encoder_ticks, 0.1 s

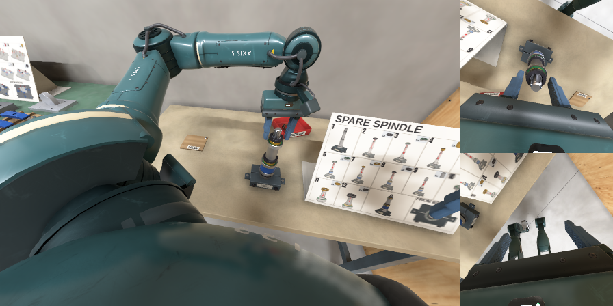R joints 110 44 -89 113 -70 98 -109, 387 -155 274, 0 0 -100, 0 -100 0, 110. L joints 106 51 -95 111 -78 94 -76, 420 212 225, 0 0 -100, -70 72 0, 50. Torso joints 336. Base. Head 46 46. Camera 85 58 505, 48 50 -72, 72 -69 0
3300,2546,1041,3336,1246,3164,809,110,3257,2633,970,3310,1161,3117,1180,50,336,0,0,2048,2572,2572

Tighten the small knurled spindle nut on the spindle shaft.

3299,2547,1040,3337,1244,3162,809,110,3273,2631,947,3309,1168,3105,1514,50,337,0,0,2048,2572,2571
